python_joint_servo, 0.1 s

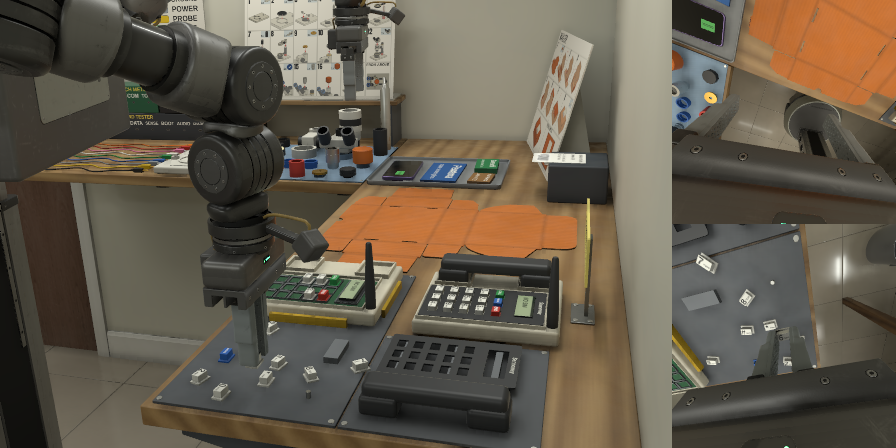R joints 103 46 -121 112 -67 1 -17, 472 -335 857, 0 0 -100, -15 -99 0, 15. L joints -46 135 44 106 -71 25 143, 494 395 1030, 0 0 -100, 0 -100 0, 110. Torso joints 700. Base. Camera 691 -1047 1240, -16 94 -31, 99 15 -5
right.servo_j([1.804, 0.796, -2.115, 1.961, -1.164, 0.009, -0.299])
right.gripper.move(0.015)
left.servo_j([-0.805, 2.349, 0.776, 1.852, -1.237, 0.434, 2.493])
left.gripper.move(0.110)
torso.move(0.700)
base.move(0.000, 0.000, 0.000)

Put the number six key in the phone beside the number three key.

right.servo_j([1.806, 0.701, -2.067, 1.995, -1.190, 0.026, -0.170])
right.gripper.move(0.012)
left.servo_j([-0.806, 2.349, 0.776, 1.851, -1.237, 0.434, 2.492])
